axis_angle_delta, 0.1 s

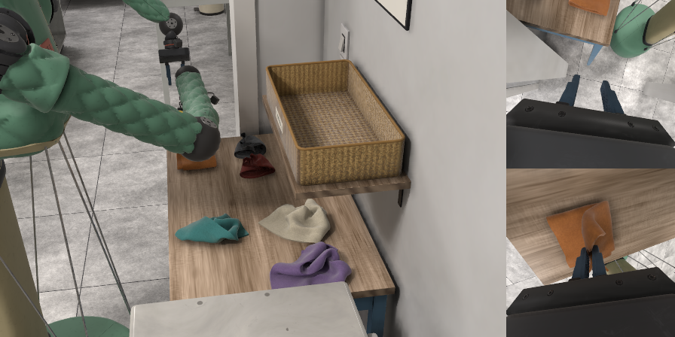R 493 337 859, 0 -27 -96, 1 -96 27, 7. L 451 625 954, 1 -43 -90, -100 -1 0, 40. Base. Camera 495 -1550 1871, 9 85 -52, 99 -12 -3

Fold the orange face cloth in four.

right position: 0.0 1.1 -0.8; rotation: -0.99 -0.11 0.00 2.1; gripper: 0.5
left position: 0.0 0.0 0.0
